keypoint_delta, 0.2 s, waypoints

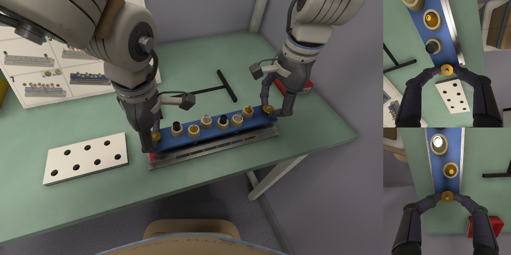R 191 339 294, 0 100 0, -20 0 98, 21, tips 0 -19 146, 0 19 146. L -81 339 213, 0 100 7, -1 7 -100, 21, tips 0 19 145, 0 -19 146. Base. Head 0 55. Camera 1281, 0 82 57, 100 0 0

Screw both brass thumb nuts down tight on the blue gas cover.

R500500500497501514503501486t500503498i500494498 L500499501499499514499501486t500494498i500509497 B500500500
